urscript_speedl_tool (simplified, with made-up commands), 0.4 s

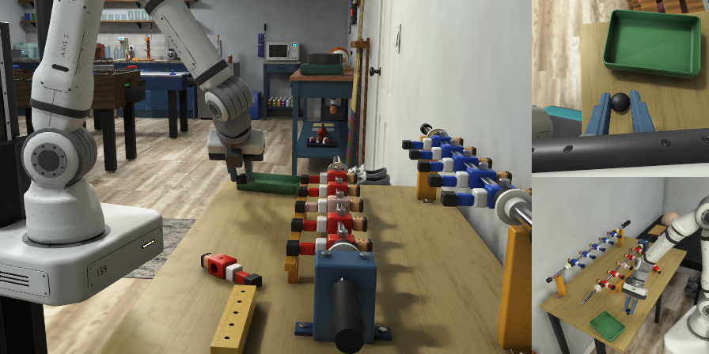R -52 279 1194, 8 80 60, 99 0 -12, 22. Camera 331, 0 23 97, 100 0 0

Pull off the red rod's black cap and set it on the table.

speedl(in_tool([-0.035, -0.004, 0.039, -0.02, 0.29, -0.01]), a=5)
rq_move(253)
